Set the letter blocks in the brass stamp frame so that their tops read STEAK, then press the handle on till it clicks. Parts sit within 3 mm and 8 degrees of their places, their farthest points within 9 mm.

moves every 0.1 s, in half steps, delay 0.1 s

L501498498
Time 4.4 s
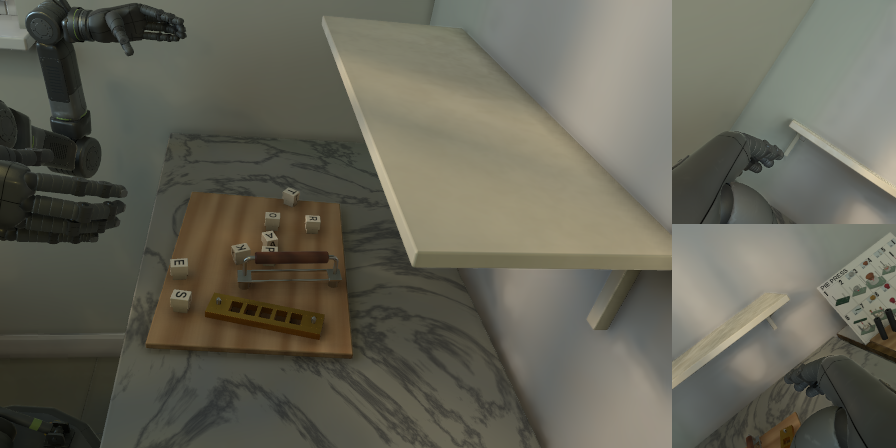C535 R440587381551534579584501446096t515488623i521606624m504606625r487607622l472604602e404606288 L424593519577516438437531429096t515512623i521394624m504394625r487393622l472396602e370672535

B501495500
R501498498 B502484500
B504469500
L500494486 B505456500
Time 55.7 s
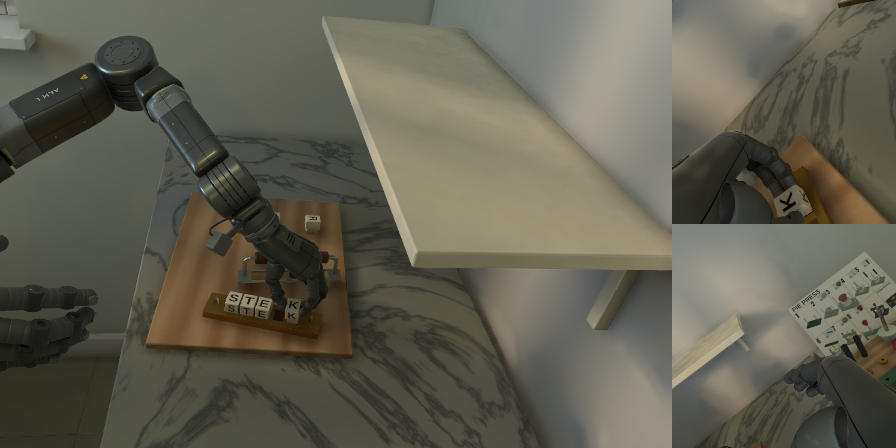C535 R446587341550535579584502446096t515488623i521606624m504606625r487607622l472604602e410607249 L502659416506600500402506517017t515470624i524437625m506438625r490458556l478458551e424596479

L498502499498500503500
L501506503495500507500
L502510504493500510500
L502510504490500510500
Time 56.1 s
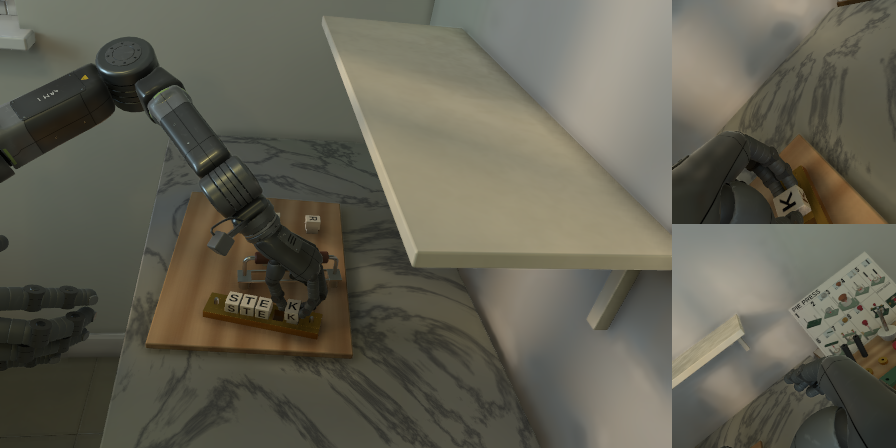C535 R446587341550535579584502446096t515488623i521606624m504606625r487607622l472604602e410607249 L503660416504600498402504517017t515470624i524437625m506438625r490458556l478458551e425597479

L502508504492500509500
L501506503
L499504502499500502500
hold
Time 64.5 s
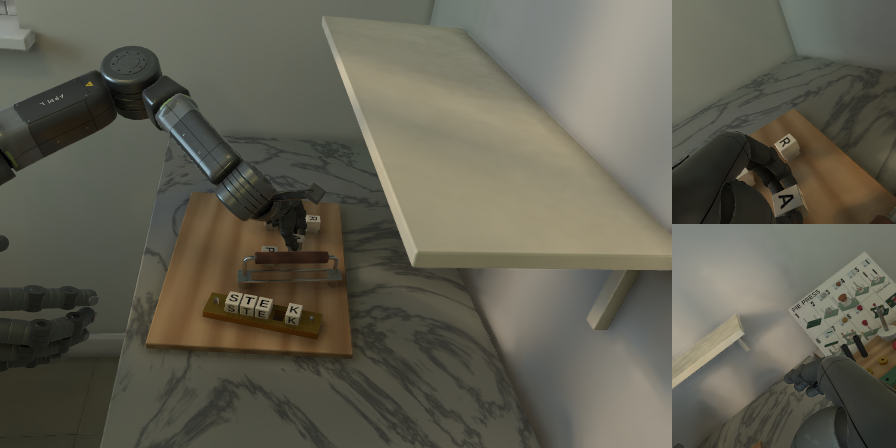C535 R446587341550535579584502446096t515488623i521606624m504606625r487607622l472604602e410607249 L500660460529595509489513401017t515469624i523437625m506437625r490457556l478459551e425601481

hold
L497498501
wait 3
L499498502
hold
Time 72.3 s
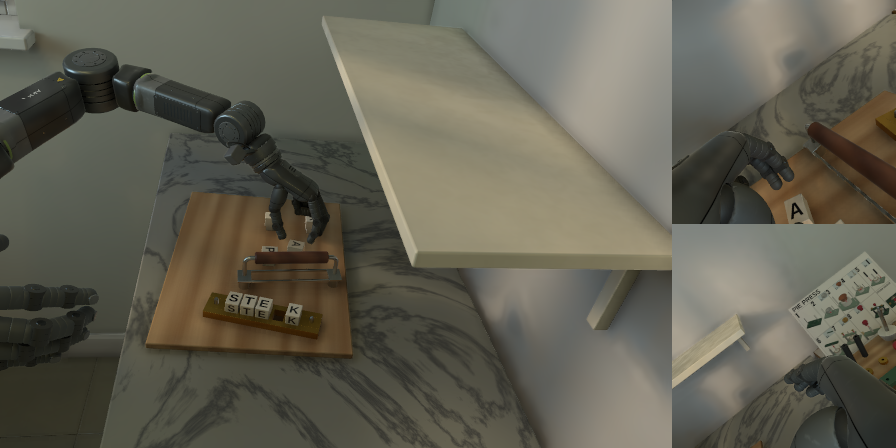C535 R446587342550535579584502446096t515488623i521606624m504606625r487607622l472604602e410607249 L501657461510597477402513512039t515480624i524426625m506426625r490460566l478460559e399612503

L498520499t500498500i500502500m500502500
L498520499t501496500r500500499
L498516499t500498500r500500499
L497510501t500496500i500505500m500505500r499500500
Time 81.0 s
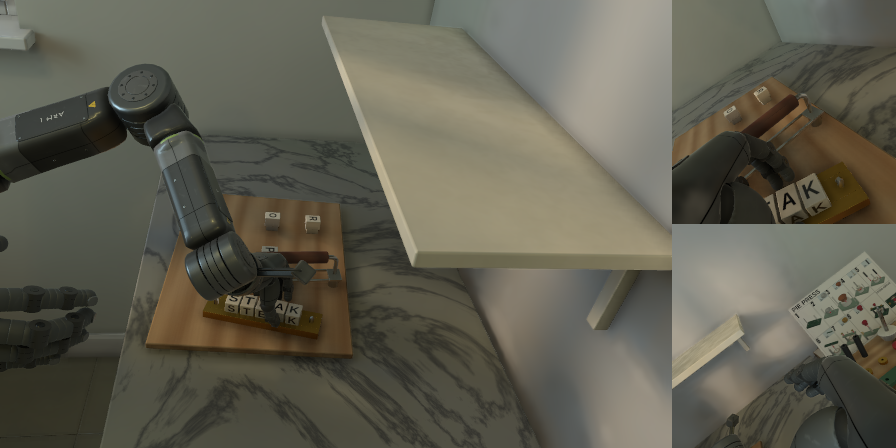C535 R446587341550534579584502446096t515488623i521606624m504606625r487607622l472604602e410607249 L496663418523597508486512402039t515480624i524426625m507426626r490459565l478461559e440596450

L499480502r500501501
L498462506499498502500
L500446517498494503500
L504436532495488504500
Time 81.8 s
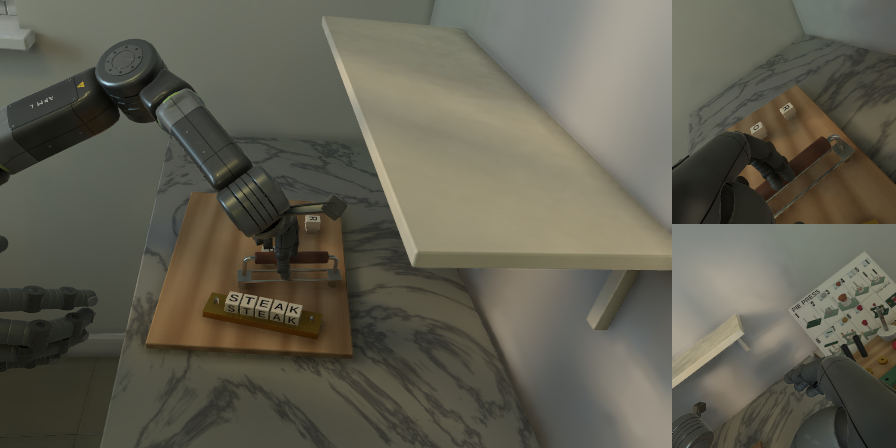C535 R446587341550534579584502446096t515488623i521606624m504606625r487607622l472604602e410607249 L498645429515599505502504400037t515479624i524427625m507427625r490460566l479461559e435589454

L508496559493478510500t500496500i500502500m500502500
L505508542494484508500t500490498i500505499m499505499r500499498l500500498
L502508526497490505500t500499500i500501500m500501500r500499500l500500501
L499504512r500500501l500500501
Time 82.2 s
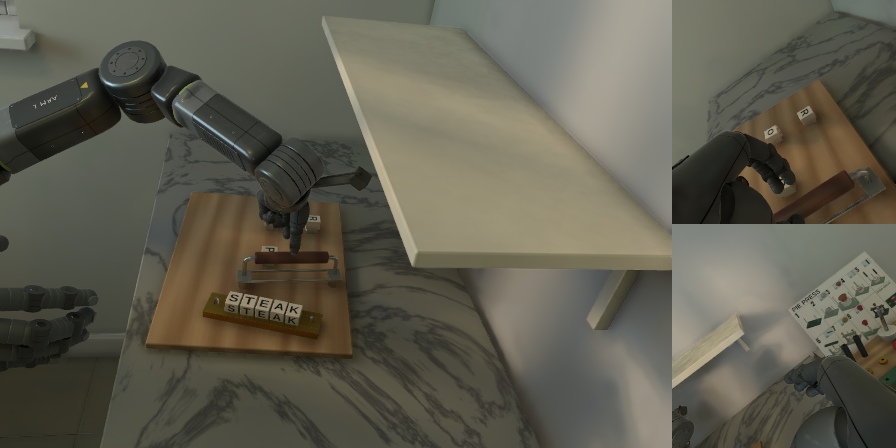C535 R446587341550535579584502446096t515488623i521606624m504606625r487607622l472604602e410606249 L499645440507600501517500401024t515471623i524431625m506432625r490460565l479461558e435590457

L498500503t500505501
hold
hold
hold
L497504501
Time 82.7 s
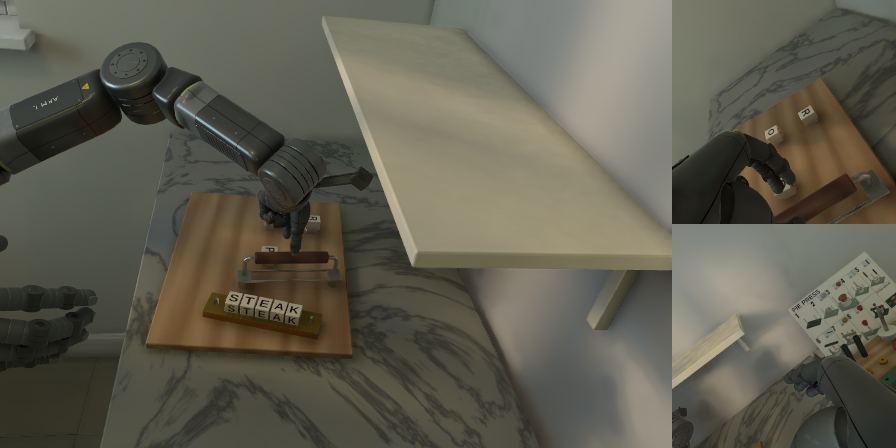C535 R446587341550534579584502446096t515488623i521606624m504606625r487607622l472604602e410606249 L499645441507600501518500402030t515476624i524430625m507431625r490460566l479461560e435591458

L498512499
L498520499
L497526501t500498500i500502500m500501500
L499524502t500496500m500502500r500500499
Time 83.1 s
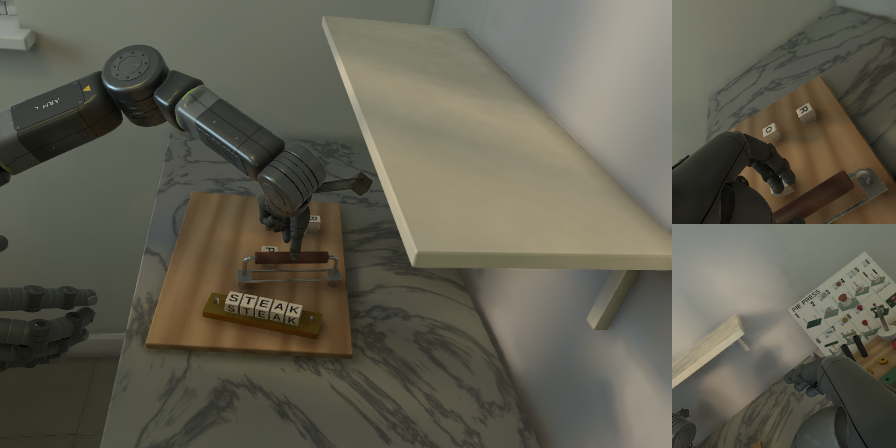C535 R446587341550534579584502446096t515488623i521606624m504606625r487607622l472604602e410606249 L500648440507600501517500402030t515476624i524430625m507431625r490460566l479461560e436592458

L499520502t500498500r499500500
L499510502t500496500i500505500m500505500
L498506503t500496500
Li500505500m500505500
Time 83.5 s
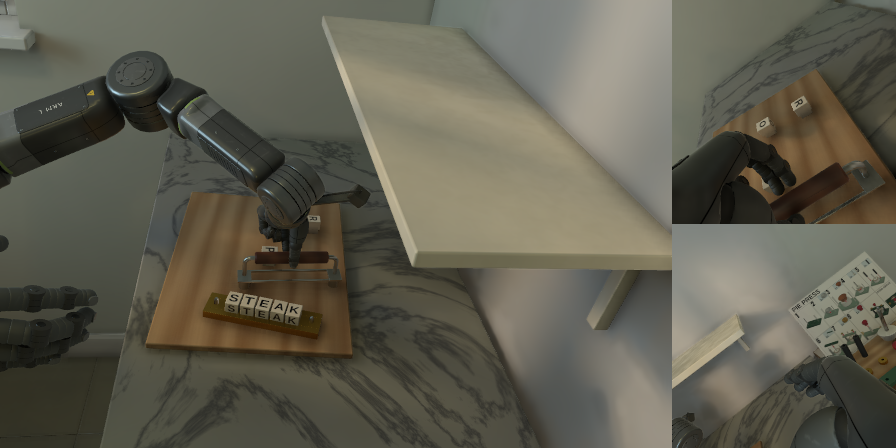C535 R446587341550535579584502446096t515488623i521606624m504606625r487607622l472604602e410606249 L500653440507600501517500402024t515473624i524433625m507434625r490460566l479461560e436594458

Lt499497500i500505500m500505500r501500500
L497498501t499502500i500505500m499500500
Lt500494498i499502499m499503499l500500499
Lt502482494i498506497m499507496r500500497l500500498
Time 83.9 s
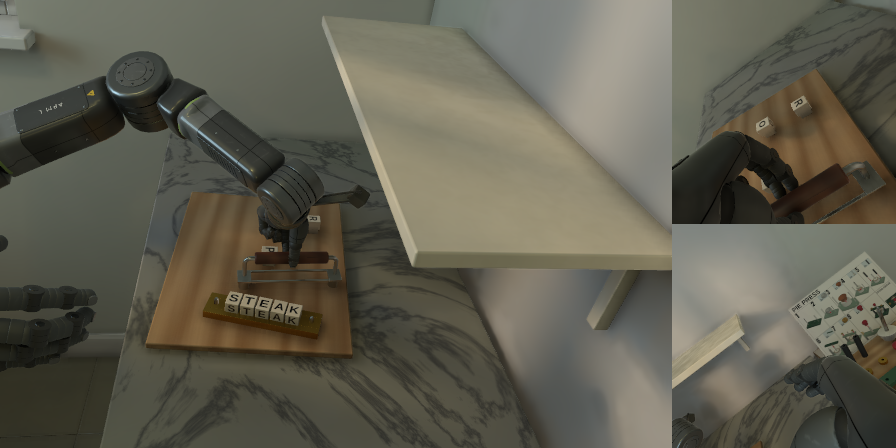C535 R446587341550534579584502446096t515488623i521606624m504606625r487607622l472604602e410606249 L500653441507600501518500402019t515471625i524438626m506438626r490460566l479461560e436595458

Lt503472490i498510496m500512495l501500497
L497496501t503473490i498512496m500512495r500500497
L497484501m500513495r500500497l501499497
L497468501i498513495m499513494r500500497e496482492
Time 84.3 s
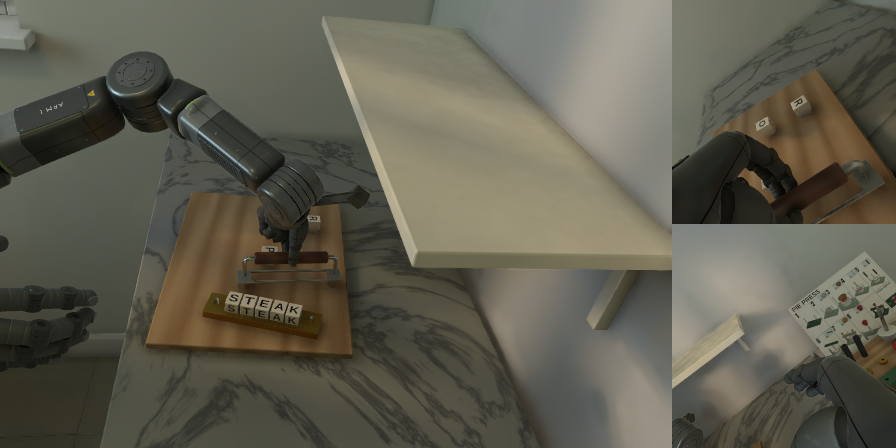C535 R446587341550535579584502446096t515488623i521606624m504606625r487607622l472604602e410606249 L499653440507600501517500402015t515468624i523438625m506438625r490460563l479461557e436595458

L496450495500502500500r500500497l500500498
L492440487500506500500r500500497l500500498
L484446467500514500500e489466485
L476460444500524500500r500499498l500499498e483456479
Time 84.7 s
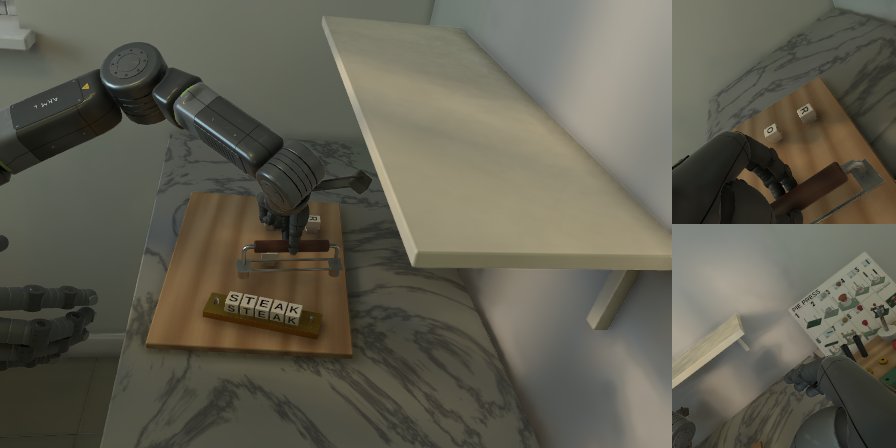C535 R446587341550534579584502446096t515488623i521606624m504606625r487607622l472604602e410606249 L499644439507600501516500401015t515468624i523438625m506438625r491460560l479460554e435590457

L467482428500530500500e485462480
L464498422500532500500
L470512435500526500500r499499499l500499499
L479522456500518500500
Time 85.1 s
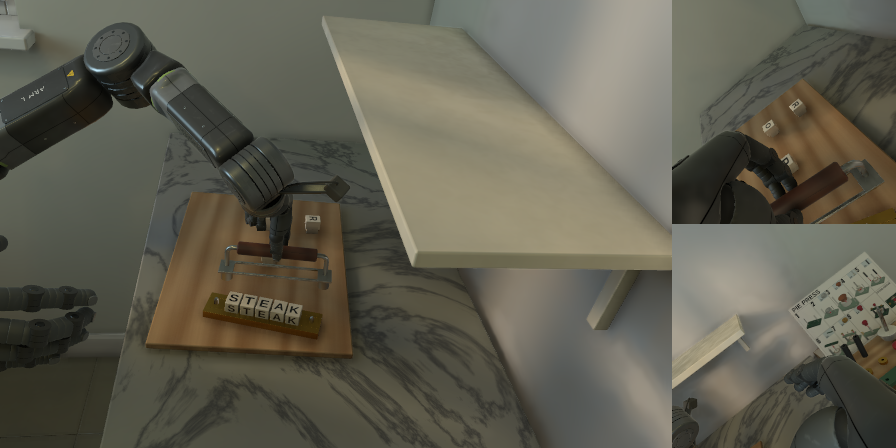C535 R446587341550534579584502446096t515488623i521606624m504606625r487607622l472604602e410606249 L493640425507600500495500400015t515468624i523438625m506438625r491459558l479459552e432583453

L489522480498510499500
L495518494r500499499
hold
L499500502500500500500
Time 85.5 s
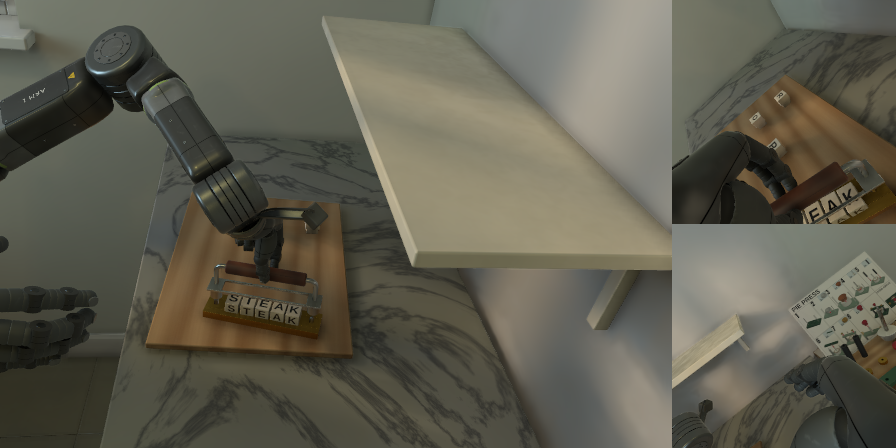C535 R446587341550535579584502446096t515488623i521606624m504606625r487607622l472604602e410607249 L490645418507600499486500401015t515468624i523438625m506438625r490458557l478458551e433584452

hold
hold
hold
L498500503502502501500
L497502501503504502500
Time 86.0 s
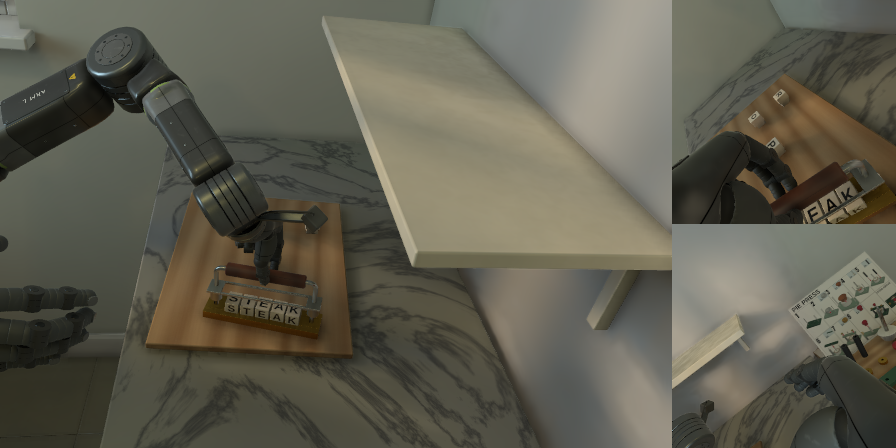C535 R446587341550534579584502446096t515488623i521606624m504606625r487607622l472604602e410606249 L491645418507600499486500401015t515468624i523438625m506438625r490458556l478458551e433584452

L497504501
L499504502
L498506503
L498506503
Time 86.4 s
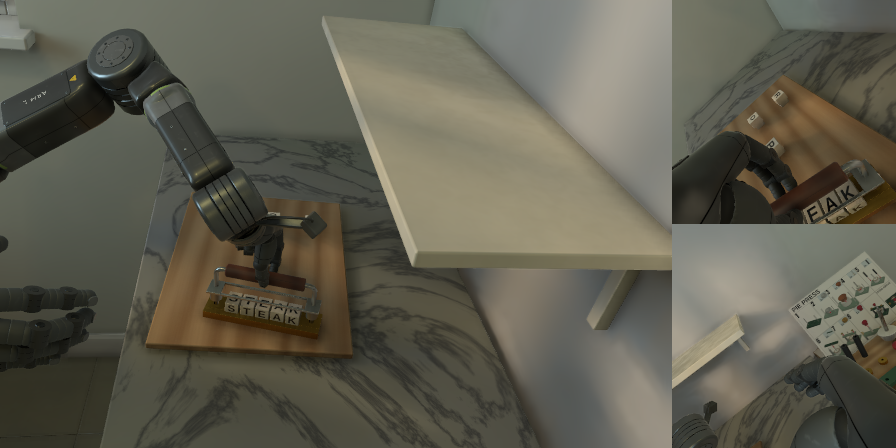C535 R446587341550534579584502446096t515488623i521606624m504606625r487607622l472604602e410606249 L491647418506600501485502401015t515468624i523438625m506438625r490458556l478458551e434585452

L499506502
L497506501
L497506501
L499506502
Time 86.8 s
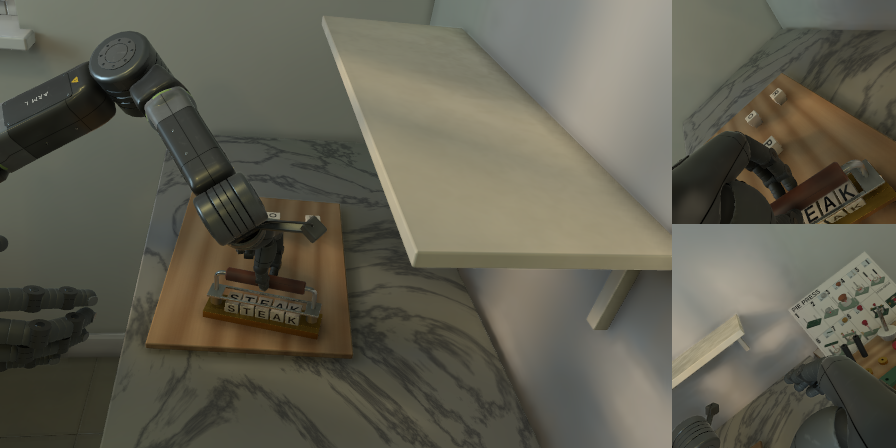C535 R446587341550534579584502446096t515488623i521606624m504606625r487607622l472604602e410606249 L491648418506600501485502401015t515468624i523438625m506438625r490458556l478458551e434585452

L499506502
L496508502
L496510502
L499512502
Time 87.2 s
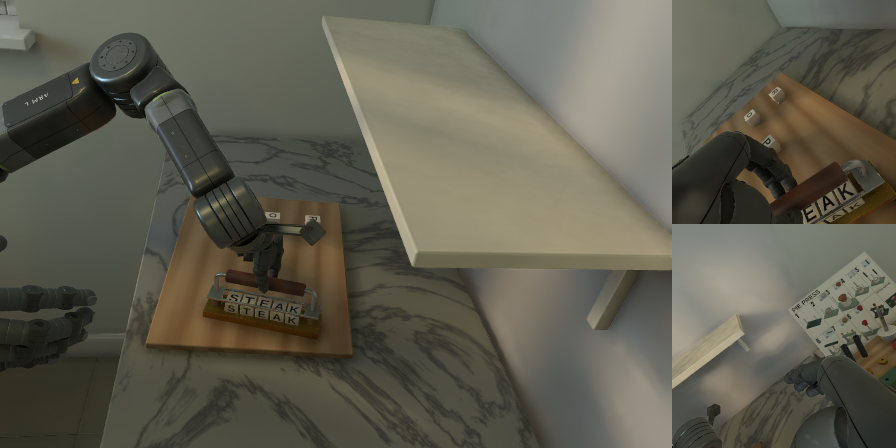C535 R446587341550534579584502446096t515488623i521606624m504606625r487607622l472604602e410606249 L490649418507600501485502401015t516468624i523438625m506438625r490458556l478458551e434586452

L499498502500500500500
hold
hold
Lt502475490i499512496r500499499
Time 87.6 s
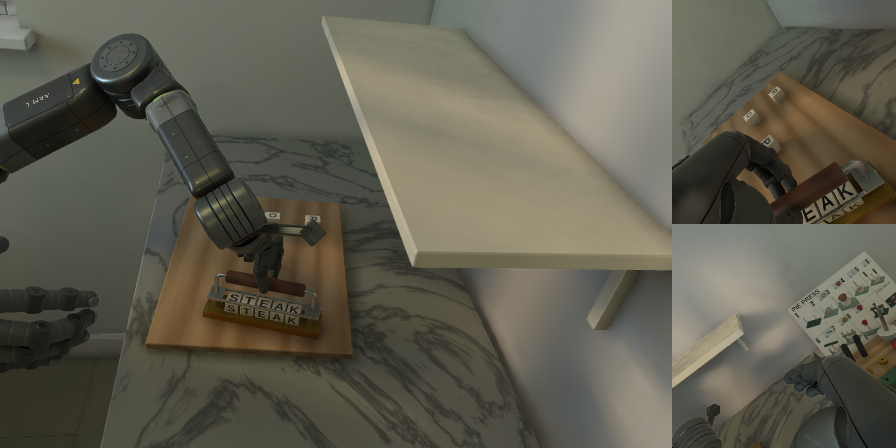C535 R446587341550535579584502446096t515488623i521606624m504606625r487607622l472604602e410607249 L491650418506600501485502401015t515468624i523438625m506438625r490458556l478458551e434586452

hold
hold
L499498502499500502500t501479492i499510497m499511495
Lt500492498i499504499m500504499
Lt500501500i499500500m500499500
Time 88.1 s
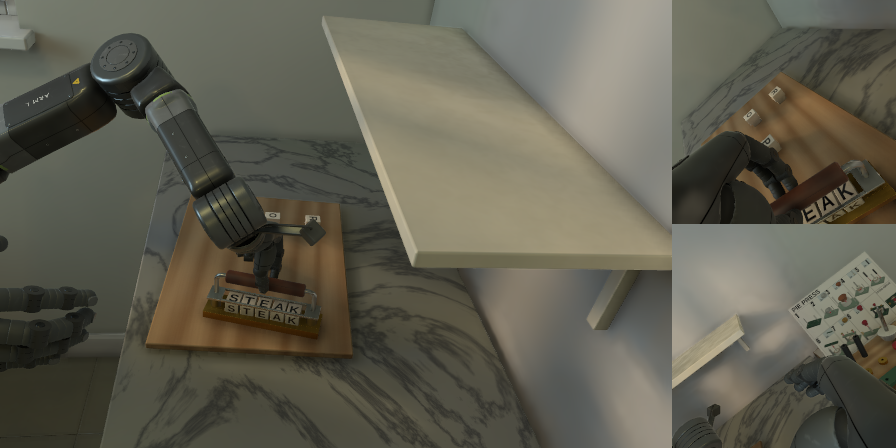C535 R446587341550534579584502446096t515488623i521606624m504606625r487607622l472604602e410606249 L491649418506600500485501401015t515468624i524438625m506438625r490457556l478458551e434586452

Lt500501500i500499500
Lt500501500i500498500m500498500
Lt500502500i500498500m500498500
Lt500505500i500495500m500495500r500501501l500500501
Lt500511500i500490500m500490500r500502504
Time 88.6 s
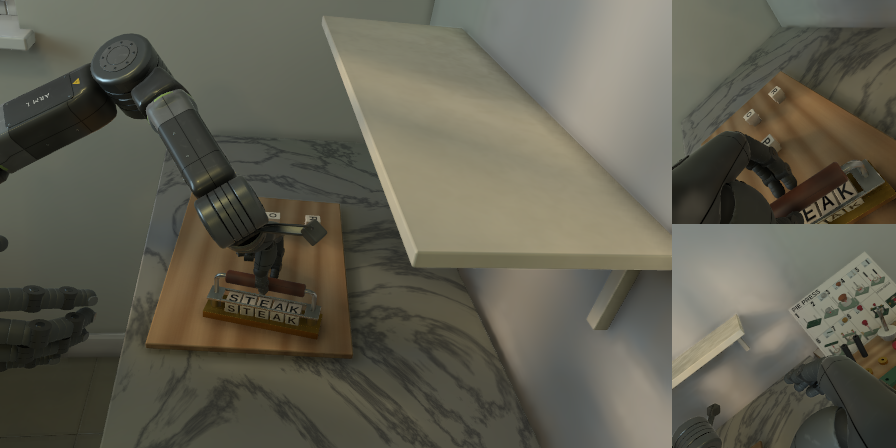C535 R446587341550534579584502446096t515488623i521606624m504606625r487607622l472604602e410606249 L491649418506600500485501401021t515471624i523435625m506435625r490457556l478458551e435586452

Lt500511500i500489500m500489500l501502505
Lr500501506l500501503
Lr500501505l501503504
Lr500501504l501502503
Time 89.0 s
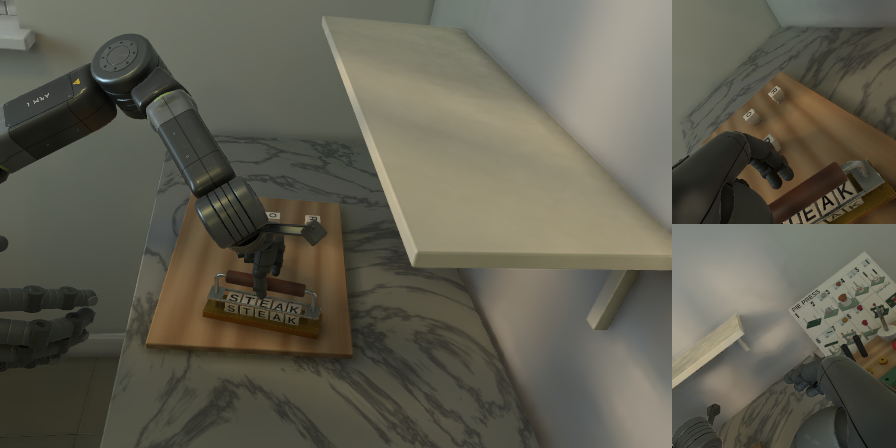C535 R446587341550534579584502446096t515488623i521606624m504606625r487607622l472604602e410606249 L491650418506600500485501401043t515482624i523424625m506424625r490459561l478460555e435586452

Lr500500502
Lr500500502
L496494502l500499501
L493482503
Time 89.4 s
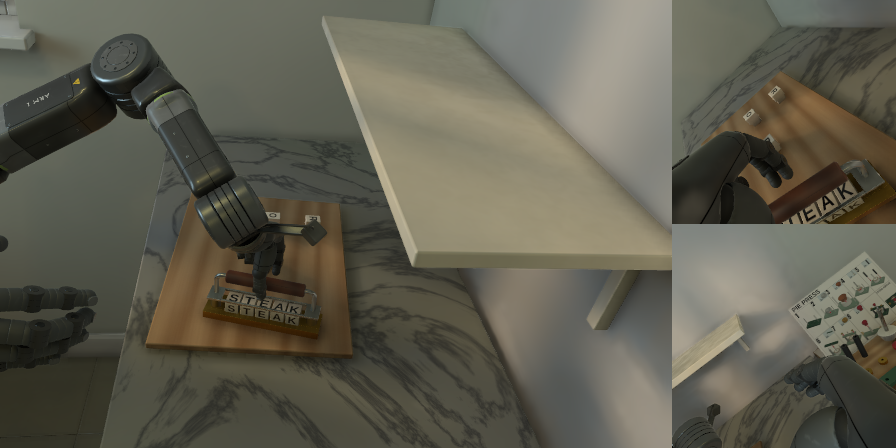C535 R446587341550534579584502446096t515488623i521606624m504606625r487607622l472604602e410606249 L491649418506600500485501401045t515483624i523423625m506423625r490460565l479462558e435586452

L489464502499502497500l500499501
L476440503499502494500l500500501e472460509
L461422507500500490500e453438511
L448414508497498486500e445438520
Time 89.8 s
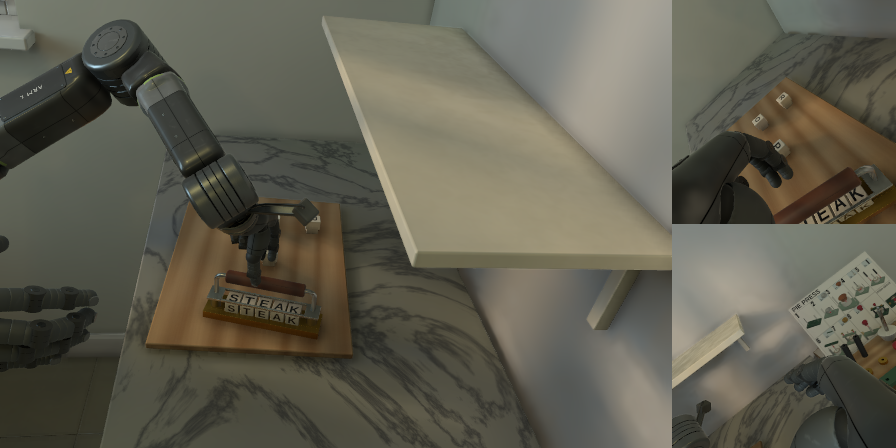C535 R446587341550534579584502446096t515488623i521606624m504606625r487607622l472604602e410606249 L487640419509600500484501401045t515484624i523423625m506423625r490460566l479461559e431582453

L443418509497500486500e447452527
L445442508498500489500
L452470506498500489500
L468492504
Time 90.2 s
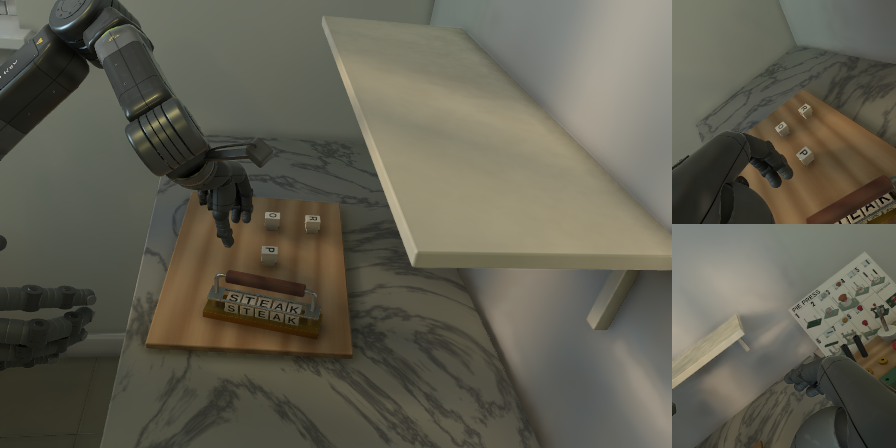C535 R446587341550534579584501446096t515488623i521606624m504606625r487607622l472604602e410606249 L476626420519598498484501401045t515484624i523423625m506423625r490460566l479461559e420571459

L483502503499500497500
L492504502
hold
hold
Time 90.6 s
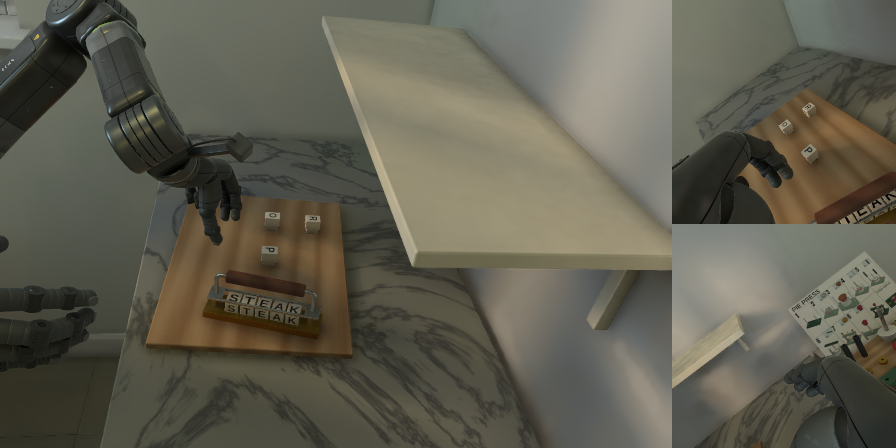C535 R446587341550535579584502446096t515488623i521606624m504606625r487607622l472604602e410607249 L473626420521598498484501401045t515484624i523423625m506423625r490460566l479461559e418570461

hold
hold
hold
hold
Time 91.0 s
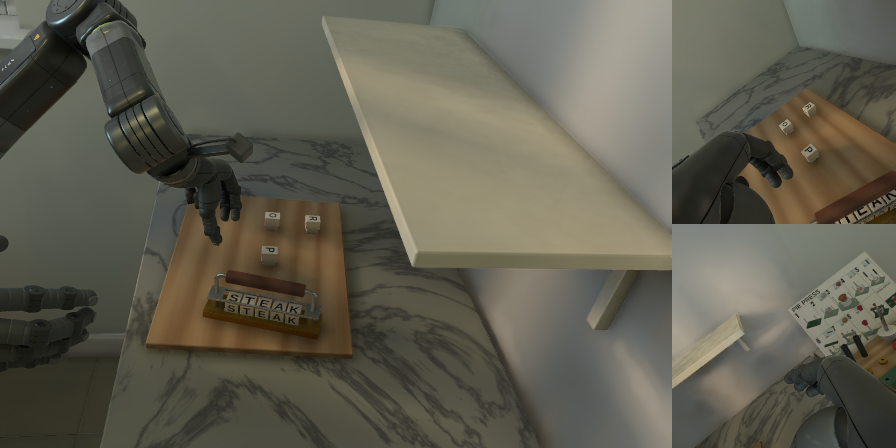C535 R446587341550534579584502446096t515488623i521606624m504606625r487607622l472604602e410607249 L473626420521598498484501401045t515484624i523423625m506423625r490460566l479461559e418570461

hold
hold
hold
hold
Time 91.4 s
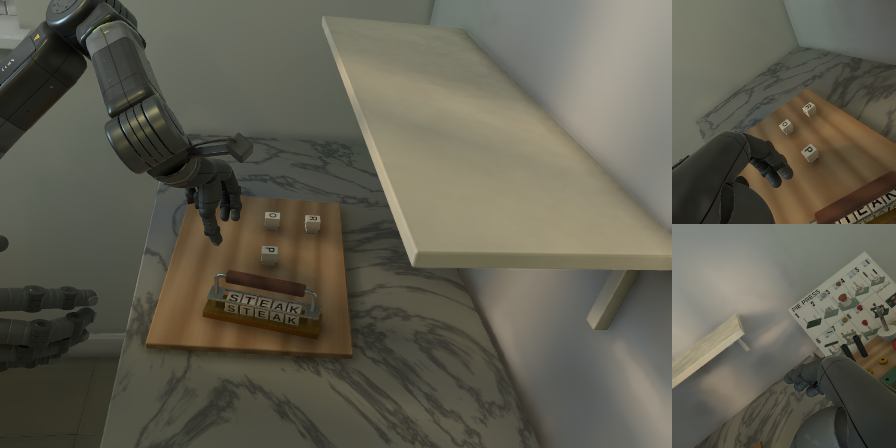C535 R446587341550534579584502446096t515488623i521606624m504606625r487607622l472604602e410607249 L473626420521598498484501401045t515484624i523423625m506423625r490460566l479461559e418570461

done
